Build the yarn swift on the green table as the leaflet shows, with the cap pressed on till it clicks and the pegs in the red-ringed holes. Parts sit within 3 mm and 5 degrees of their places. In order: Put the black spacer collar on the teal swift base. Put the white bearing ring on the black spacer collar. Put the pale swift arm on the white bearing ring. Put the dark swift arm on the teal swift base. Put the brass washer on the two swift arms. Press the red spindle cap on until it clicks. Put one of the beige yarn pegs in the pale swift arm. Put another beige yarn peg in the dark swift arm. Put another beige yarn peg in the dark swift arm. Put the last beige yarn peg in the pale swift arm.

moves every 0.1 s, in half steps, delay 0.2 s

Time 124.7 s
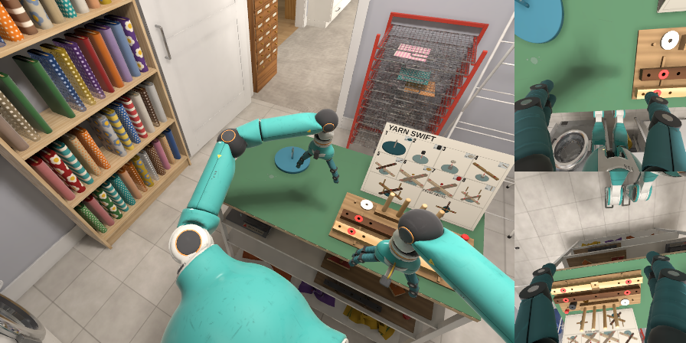C549 R567674311500600501419500559126t500425646i512574647m488574647e593614241 L544691414501600500581500441126t500575645i512426647m488426647e471644404

hold
B503502505
B509506517
B517512533
B525519548
B532524560
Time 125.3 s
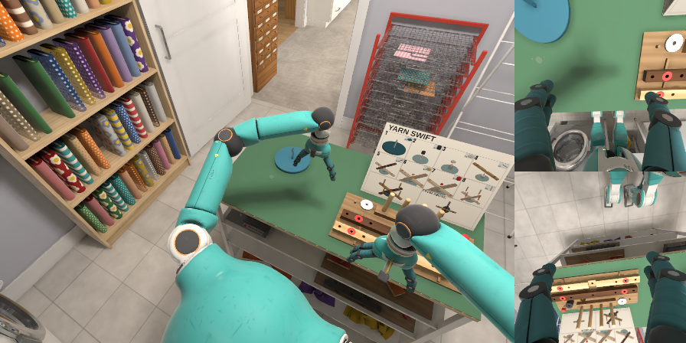C549 R565674319500600501416499555126t500425646i512574647m488574647e595614251 L538690421500600501584500445126t500575645i512426647m488426647e465644408

B536526567
B537527570
B535527568
B532525564
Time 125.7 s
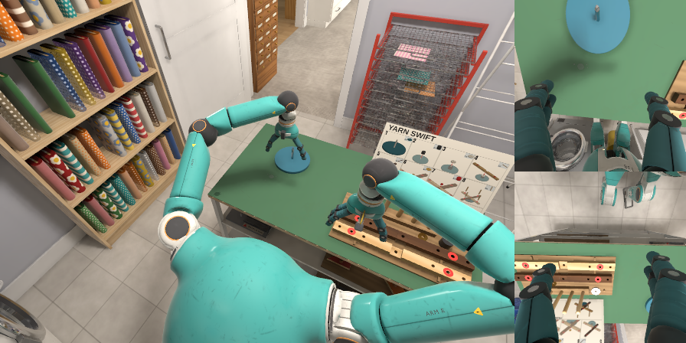C549 R557674349500600501408500540126t500425646i512574647m488574647e597614280 L513691445500600500592500460126t500575645i512426647m488426647e447644418

B528521554
B521516541
B513509524
hold
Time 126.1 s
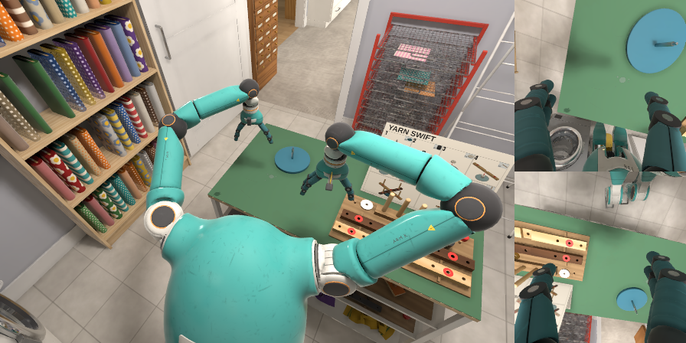C549 R542674379500600500403500523126t500425646i512574647m488574647e594614320 L482691465501600500597499477126t500575645i512426647m488426647e420644427

hold
hold
hold
hold
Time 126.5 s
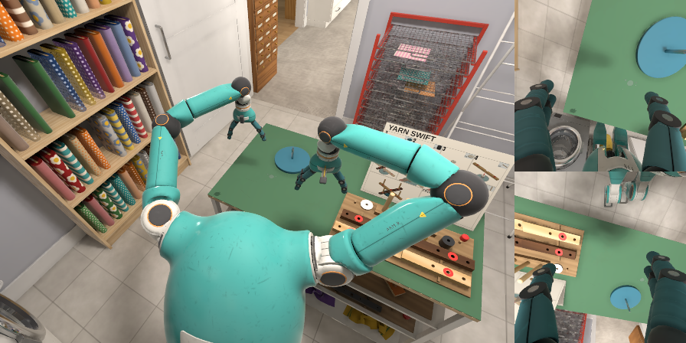C549 R540674382500600501402500521126t500425646i512574647m488574647e592614329 L478691467500600501598500479126t500575645i512426647m488426647e414644428

hold
hold
R519506495500486500500t500501500i500499500m500499500 L482498489
R540512495500472500500t500510500i500490500m500490500 L463498479
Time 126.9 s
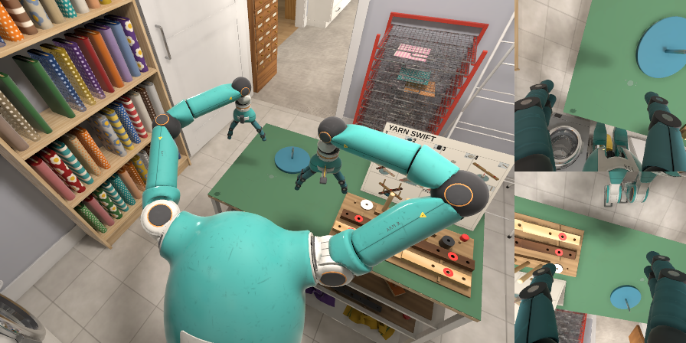C549 R540674382500600501402500521126t500425646i512574647m488574647e592614329 L477691467500600500598500480126t500575645i512426647m488426647e414644428

R561520491500458500500t500512500i500488500m500488500 L448498470
R571524488500448500500t500511500i500489500m500489500 L443498465
R581526488500442500500t500508499i500490499m500490499 L441496465
R588528487500436500500t500506500i500489500m500489500 L439496465
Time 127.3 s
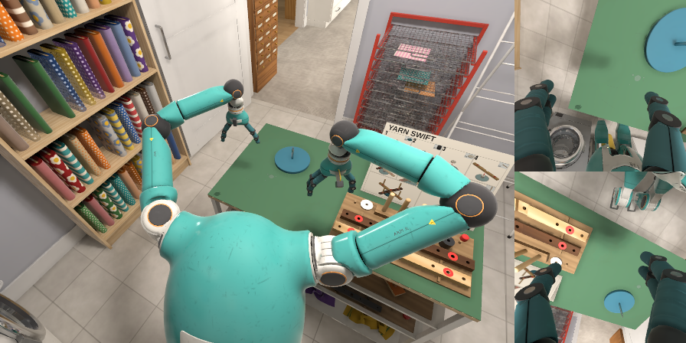C549 R549677381499600501400499497111t500435646i512563647m488563647e599621327 L469691462500600501598500480126t500575645i512426647m488426647e406643427

R588530485498436500500t500506500i500489500m500489500 L439496465
R588532485498434498500t500506500i500488500m500488500 L439496465
R586532485500434498500t500507500i500489500m500489500 L439496465
R588532483500434498500t500508500i500489500m500489500e521596471 L437496464
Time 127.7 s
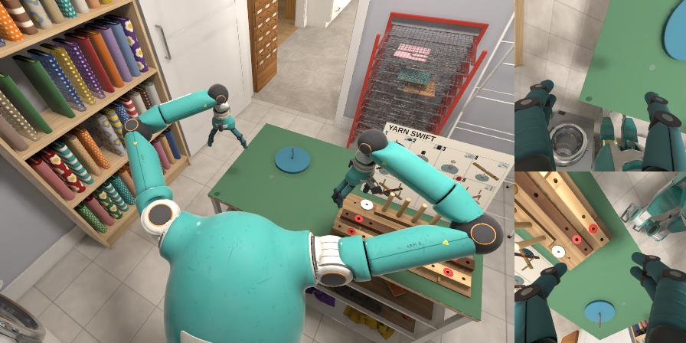C549 R570684378498600500415499447088t500444646i512549647m488549647e614648321 L455690454501600501598500479126t500575645i512426647m488426647e388643420

R588534483500434498500t500508500i500488500m500488500e511578463 L439496465
R587534481498434498500t500509500i500489500m500489500e502552454 L439496465
R585534481498434500500t500509500i500495500m500495500e499538449 L439498465e447492456
R587534479498434500500t500509500i500496500m500496500e495524448 L439496465e448492452
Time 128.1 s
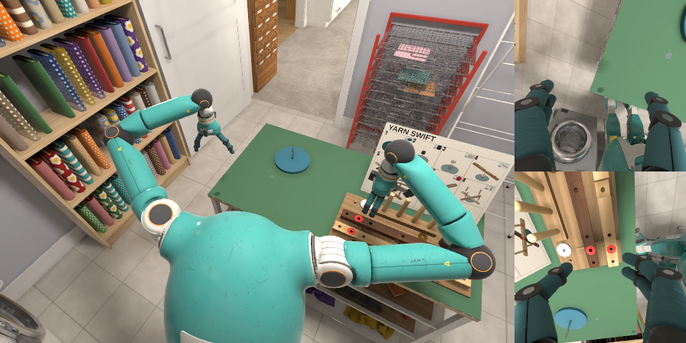C549 R586691375498600501445500417069t500452646i512538647m488538647e617663315 L443689447501600501598500480126t500575645i512426647m488426647e378642415

R587534481500434498500t500511500e491510446 L441494465
R587536479500434498500t500503499i500495499m500495499e491504450 L437500464
R585532481502434498500t500512498i500488498m500488498e488488451 L439496465
R587534481500434498500t500502500i500498500m500498500e489480457 L439496465
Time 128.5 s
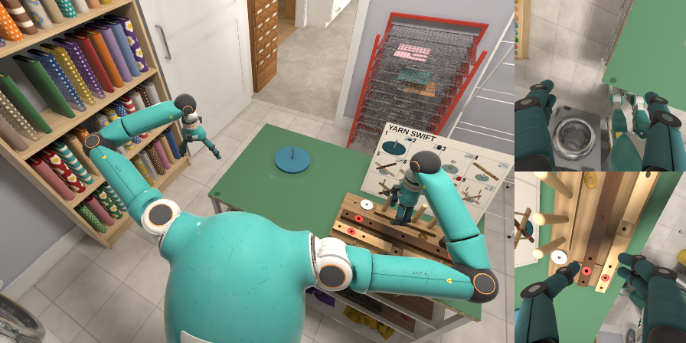C549 R604698371498600500490499400052t500463646i512533647m488533647e616670304 L430689439501600501598500480126t500575645i512426647m488426647e367642405

R587532479500434498500t500502500i500503500m500503500e490472468 L439498465
R589530481500434500500i500506501m500506501e492476476 L439496465
R589530481500432500500e496488489 L439496465
R587530481502434498500 L439496465
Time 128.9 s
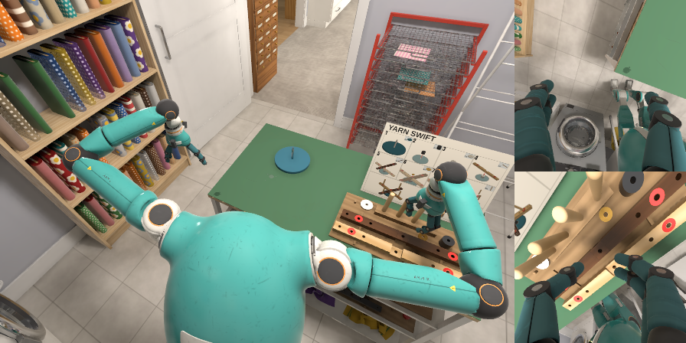C549 R623705366499600500538500407045t500467645i512529646m488529646e614666296 L417688432501600501598499480126t500575645i512426647m488426647e357642392

R587530481500434498500 L439498465
R582528482500436500500 L439496465
R572524484500442500500 L439496465
R561522487500452498500 L439496465
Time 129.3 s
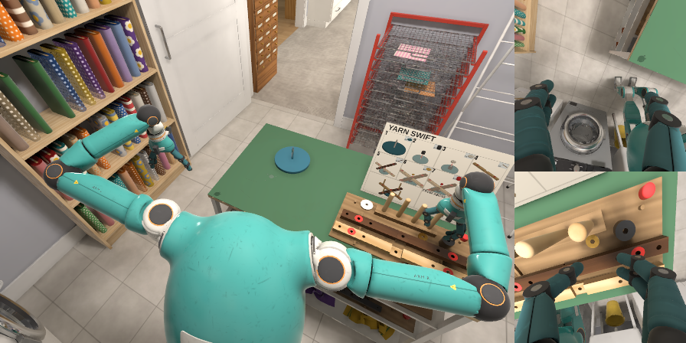C549 R642711363499600499577500436047t500467645i512532647m488532647e613665294 L404687424501600501598499479126t500575645i512426647m488426647e349644378

R546518490500468498500 L443496467
R532514494500482498500 L446498470
R517508497 L456498474
R506504499 L467498480
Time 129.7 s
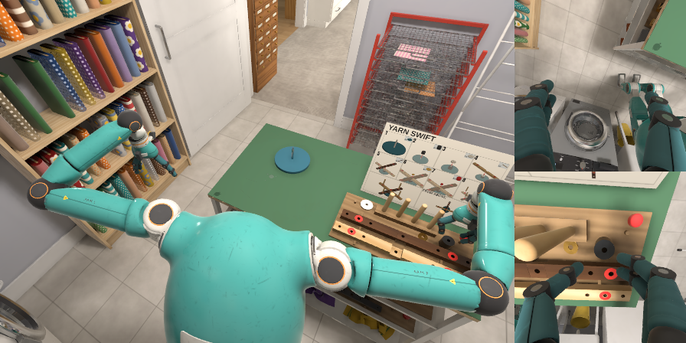C549 R654716360500600500592500461048t500467645i512532647m488532647e614665297 L391686417501600501598499479126t500575645i512426647m488426647e344645363

R500502500500500500500 L481498491
L494500499
hold
hold
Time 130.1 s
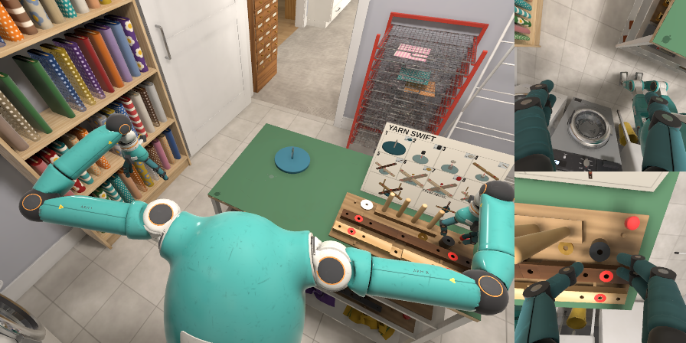C549 R655717360500600500593500463048t500467645i512532647m488532647e614665297 L385686413501600501598499479126t500575645i512426647m488426647e343646354

hold
R501518504502500500500
R504538511504500499500
R503548509
R502548502502500500500
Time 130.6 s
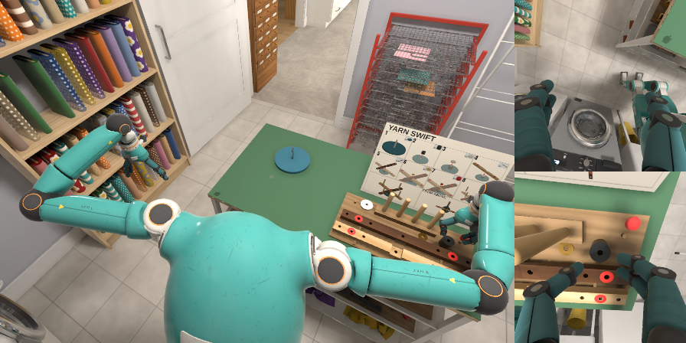C549 R655718360500600500593500463048t500467645i512532647m488532647e614665297 L385686414501600500598499479126t500575645i512426647m488426647e343646354

R500538500
R500524500
R500514500
hold
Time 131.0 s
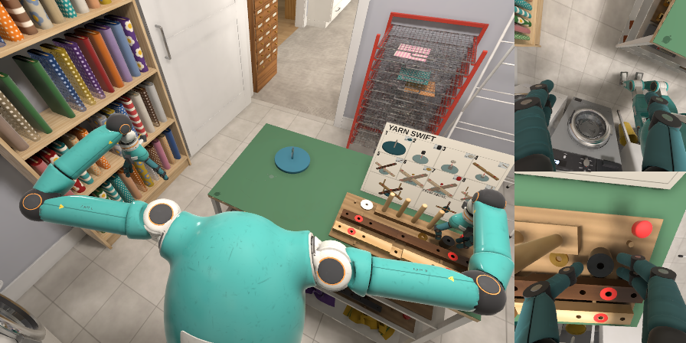C549 R655728361500600502593501463048t500467645i512532647m488532647e614667298 L385686414501600500598499479126t500575645i512426647m488426647e343646354

R500500500
hold
Rt500504500i500496500m500496500
Rt500512500i500489500m500489500
Rt500507499i500494499m500494499
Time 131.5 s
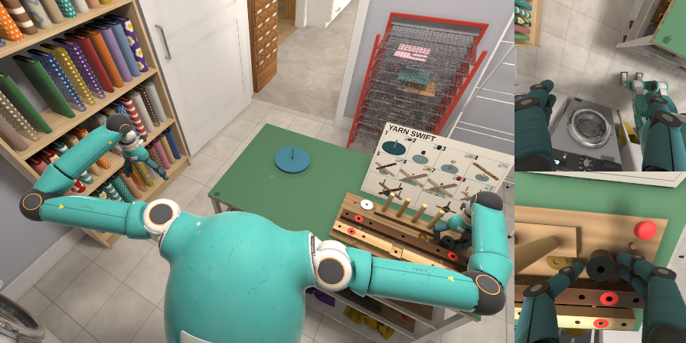C549 R655729361500600502593501463047t500467645i512532647m488532647e614667297 L385686414501600500598499479126t500575645i512426647m488426647e343646354

Rt500501500i500498500m500498500
Rt500502500i500498500m500498500
Rt500515496i500488497m500488497
Rt500526490i500480493m500480493
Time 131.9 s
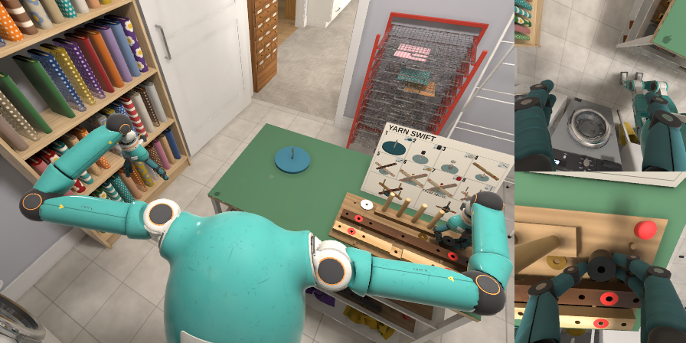C549 R655729361500600502593501463035t500473645i512525646m488526646e614667297 L385686414501600500598499479126t500575645i512426647m488426647e343646354

Rt500527488i500479492m500478492
R500496500t500526489
R500480500i500480493
R498460502
